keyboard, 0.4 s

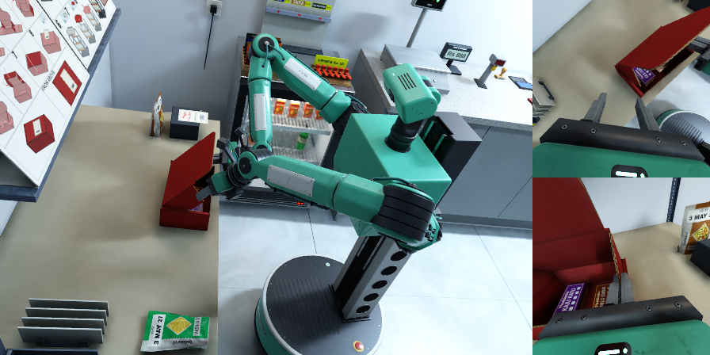R -33 943 1093, -95 32 -3, -3 0 100, 2. L 5 825 822, -49 84 24, 72 23 66, 54. Base. Camera 1052, 13 66 74, 98 -20 0

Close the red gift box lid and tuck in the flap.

R> x2 L> a33 r37 w28 k12 e19 l14 z16
